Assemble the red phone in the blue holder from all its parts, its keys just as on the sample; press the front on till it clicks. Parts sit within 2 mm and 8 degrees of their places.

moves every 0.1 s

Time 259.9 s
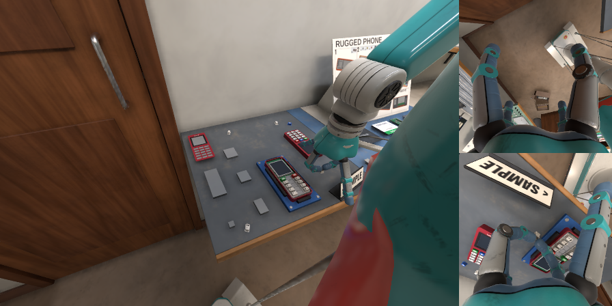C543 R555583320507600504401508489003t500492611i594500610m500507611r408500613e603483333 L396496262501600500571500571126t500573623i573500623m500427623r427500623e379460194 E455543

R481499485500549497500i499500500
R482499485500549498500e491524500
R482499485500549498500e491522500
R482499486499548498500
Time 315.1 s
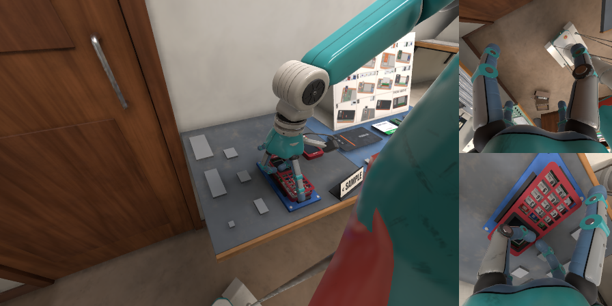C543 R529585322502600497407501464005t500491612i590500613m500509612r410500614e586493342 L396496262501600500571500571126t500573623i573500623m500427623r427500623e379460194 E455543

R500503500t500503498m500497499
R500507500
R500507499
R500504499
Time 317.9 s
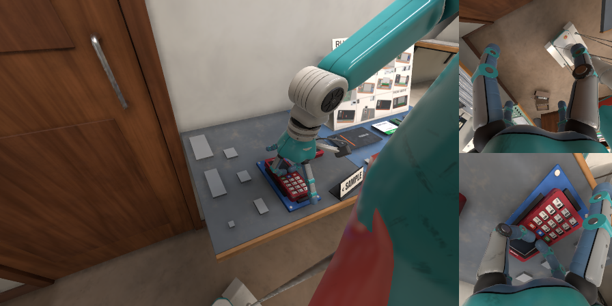C543 R536588322501600501407501464005t500491611i594500610m500509611r408500612e591492340 L396496262501600500571500571126t500573623i573500623m500427623r427500623e379460194 E455543

R501503500i499500501r497500498
R500503500t500501499i501500499m500499499r496500497
R500502499i498500501m500498499r498500498
Ri501500499m500499500r498500498
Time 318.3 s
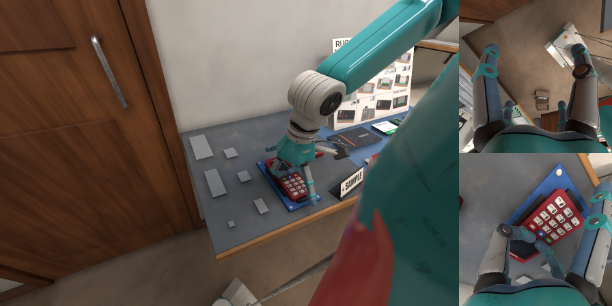C543 R536589322501600501407501464003t500492610i594500610m500508610r406500611e590493339 L396496262501600500571500571126t500573623i573500623m500427623r427500623e379460194 E455543

Ri499500501m500499500r500500499
Ri498500502r500500499
Ri497500503
R501500500i497500503r499500499
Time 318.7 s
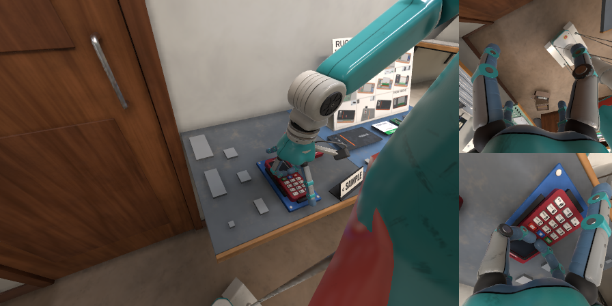C543 R536589321501600501407501464002t500492610i593500612m500507610r410500613e590493339 L396496262501600500571500571126t500573623i573500623m500427623r427500623e379460194 E455543

R501501500
R501503500i500500499
R501504500i501500499
R501505500
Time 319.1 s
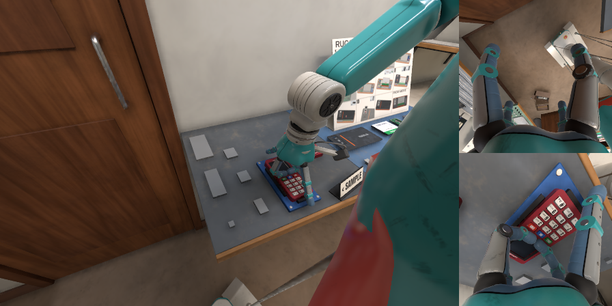C543 R536585320500600501407501463001t500492609i590500613m500507609r410500614e591489338 L397492259501600500570500571126t500573623i573500623m500427623r427500623e380456191 E455543

R501506500
R501507500
R501508500
R502508500
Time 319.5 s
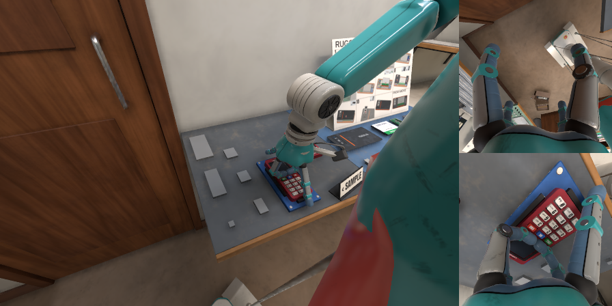C543 R536586320500600501407501463000t500493607i590500614m500506607r410500614e591490338 L397492259501600500570500571126t500573623i573500623m500427623r427500623e380456191 E455543

hold
hold
R502501500i503500497r498500498
R502495500t500497504m500504504r496500496
R501495500t500495503i505500495m500506503r495500495e507502496
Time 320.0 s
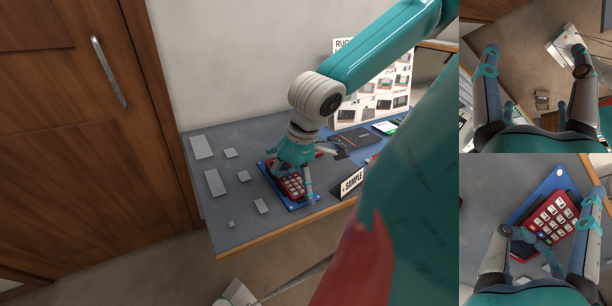C543 R536589322501600501407501464003t500491610i590500614m500508610r411500614e591493339 L396496262501600500571500571126t500573623i573500623m500427623r427500623e379460194 E455543

R500496499t500495502m500506502r494500495e512510490
R501498499e513515487
Rr495500496e514516486
Ri505500496e514518484
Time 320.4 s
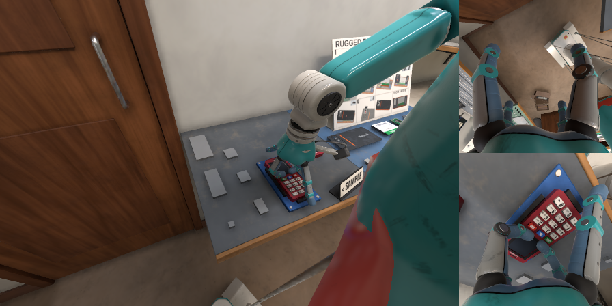C543 R536589322501600500407501464012t500488611i592500613m500513611r406500611e596499334 L396496262501600500571500571126t500573623i573500623m500427623r427500623e379460194 E455543

Rr497500497e513518483
Re512518483
Re512520480
Re511522478
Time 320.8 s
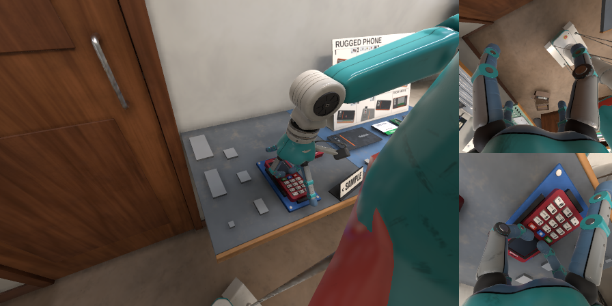C543 R536589322501600500407501464012t500487611i596500609m500513611r407500611e601507326 L396496262501600500571500571126t500573623i573500623m500427623r427500623e379460194 E455543

Rr498500498e510522477
Rr498500498e508523476
Re507524473
R500499500r498500498e505526471
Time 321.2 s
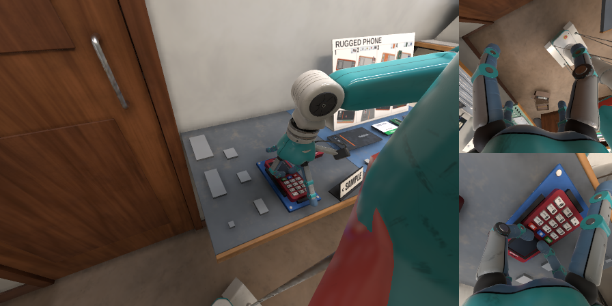C543 R536589321501600500407501464012t500487611i596500609m500513611r408500612e605517315 L396496262501600500571500571126t500573623i573500623m500427623r427500623e379460194 E455543

R500499500501500501500r498500498e502525470
Rt500497500m500502500e500524470
R501496499t500489500m500511500r498500498e499516480
R501493499t500482501m500519501r498500498e500504494
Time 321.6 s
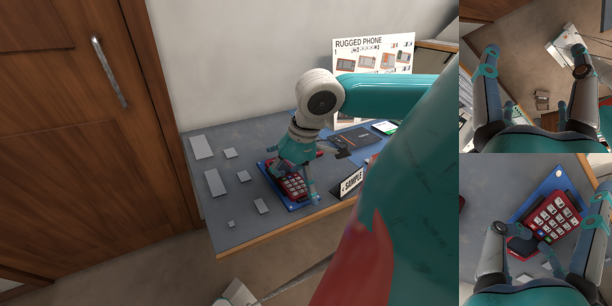C543 R536588321500600501407500464018t500484611i596500609m500515611r409500613e605526304 L396496262501600500571500571126t500573623i573500623m500427623r427500623e379460194 E455543

R501484498t500481505m500525509e502496502
R502472496t500480511m500521511e504492505
R504462492r496500497e506489506
R505456490e507488507
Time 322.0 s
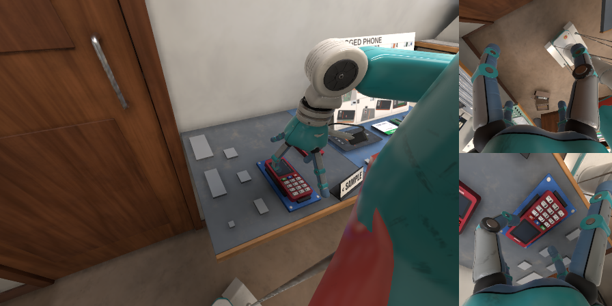C543 R537575319500600501407500464069t500459622i596500609m500541622r409500613e608523306 L396496262501600500571500571126t500573623i573500623m500427623r427500623e379460194 E455543

R505460489e505490506
R505467490r497500497e503494503
R501478495500499500500r497500497e492521481
R500490498500500500500r497500497e476550453
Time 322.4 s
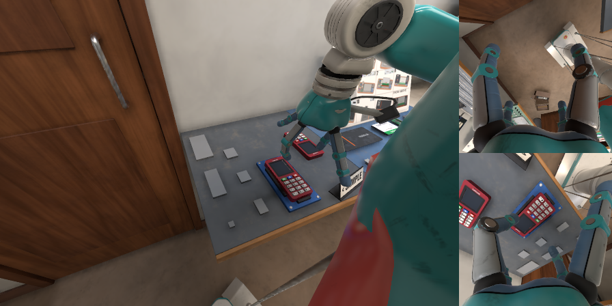C543 R538563316499600502407500463070t500458623i596500609m500542622r407500612e608524304 L396496262501600500571500571126t500573623i573500623m500427623r427500623e379460194 E455543

R502497497499501499500r498500498e477542457
Re489517482
hold
Rr498500498
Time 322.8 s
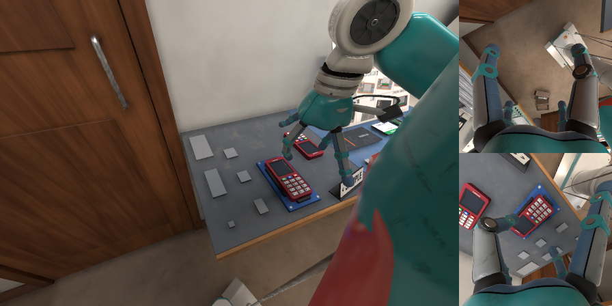C543 R538563315501600500407501464070t500458623i596500609m500542622r408500612e602535293 L396496262501600500571500571126t500573623i573500623m500427623r427500623e379460194 E455543

Rr498500498
Rr498500498
hold
hold
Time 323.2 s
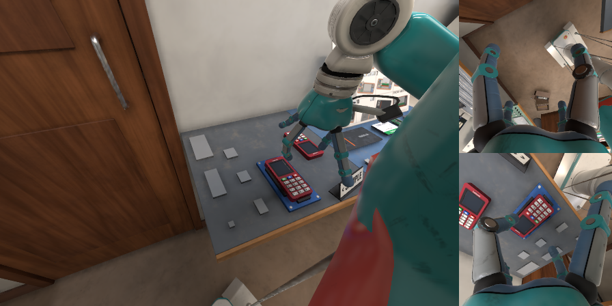C543 R538563315501600501407501464070t500458623i596500609m500542622r410500614e602535293 L396496262501600500571500571126t500573623i573500623m500427623r427500623e379460194 E455543

hold
hold
hold
hold
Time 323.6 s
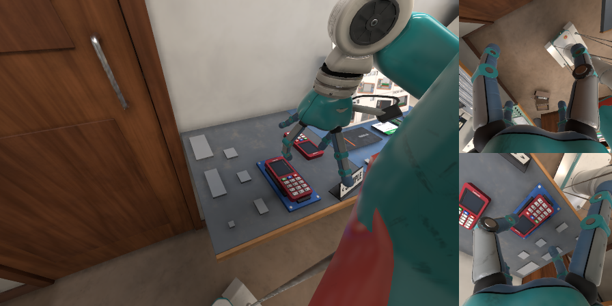C543 R538563315501600501407501464070t500458623i596500609m500542622r410500614e602535293 L396496262501600500571500571126t500573623i573500623m500427623r427500623e379460194 E455543

done
